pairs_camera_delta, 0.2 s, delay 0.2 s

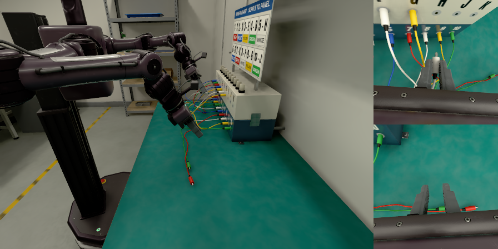R 39 24 624, 59 67 45, 16 45 -88, 23. L 84 -166 880, 51 86 3, -24 17 -96, 11. Base. Camera 449, -2 -89 -46

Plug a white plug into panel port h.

R: position x=+0 y=+0 z=+0 rotation rx=+0.0 ry=+0.0 rz=+0.0 | L: position x=+50 y=+24 z=-21 rotation rx=-1.4 ry=-12.4 rz=-6.5 grip=-11
